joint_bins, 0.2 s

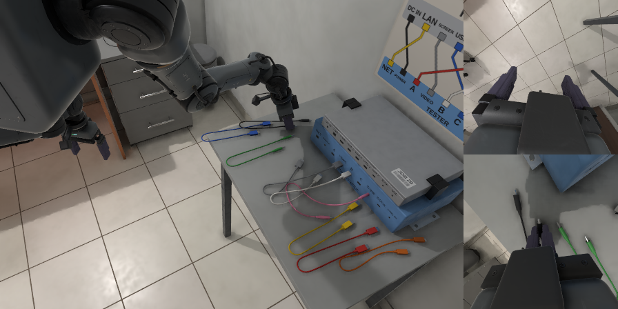R joints 29 -4 39 53 50 -45 -5, 491 -495 803, 7 -32 -95, -98 -22 0, 10. L joints -23 12 -37 110 37 -82 2, 220 119 820, 0 0 -100, 0 -100 0, 94. Torso joints 577. Base. Camera -342 -443 1604, 63 12 -77, 19 -98 1

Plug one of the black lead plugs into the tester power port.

123 125 117 154 148 111 105 0 128 128 128 128 128 128 128 255 128 128 128 128
